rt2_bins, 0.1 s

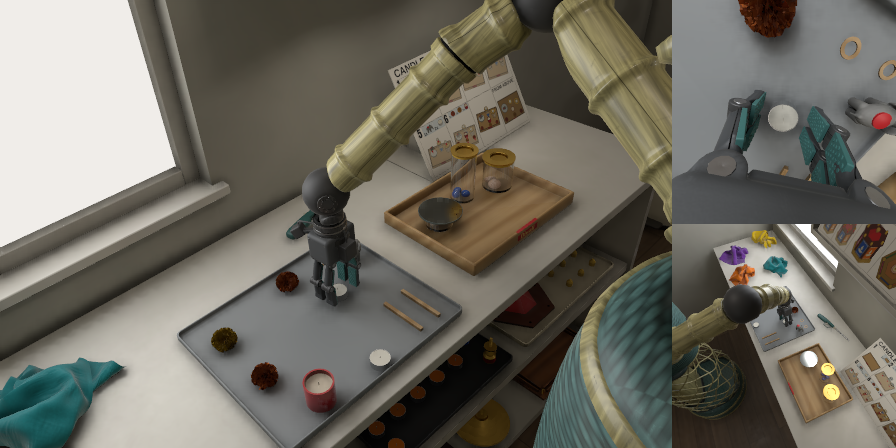R 736 -77 34, 0 0 -100, 17 -99 0, 57. Base. Camera 4 439 876, 64 -46 -61, -63 -77 -8

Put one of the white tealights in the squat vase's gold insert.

0 128 128 128 128 128 128 125 128 128 128
